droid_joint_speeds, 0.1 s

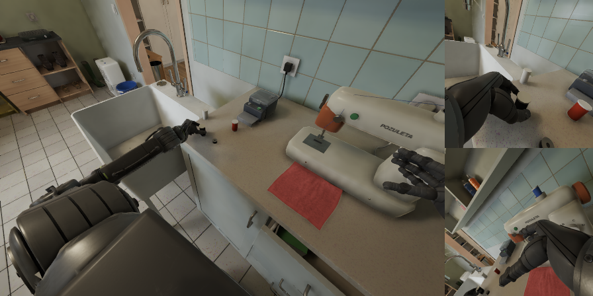R joints 17 60 -14 141 -129 34 -74, 444 -110 254, 17 97 -15, 98 -17 3, 81, tips 13 -10 103, 18 89 104, 3 90 105, -11 90 102, -24 88 86. L joints -20 53 13 116 16 -42 112, 506 431 34, 74 -38 -56, -46 -89 0, 18, tips 13 -18 104, 12 -60 105, 6 -37 55, -9 -35 48, -19 -34 44. Torso joints 730. Camera 117 47 500, 55 39 -74, 58 -81 0

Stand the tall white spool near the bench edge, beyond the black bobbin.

[0.00, 0.00, 0.00, 0.00, 0.00, 0.00, 0.00, 0.00, 0.000, 0.000, 0.000, 0.000, 0.000, 0.000, 0.000, 0.000, 0.000, 0.000, 0.000, 0.000, 0.000, 0.000, 0.000, 0.00, 0.00, 0.00, 0.00, 0.00, 0.00, 0.00, 0.65, 0.000, 0.013, 0.000, 0.000, -0.014, 0.000, 0.000, 0.000, 0.021, 0.000, 0.005, 0.021, 0.000, 0.000, 0.011, 0.000]
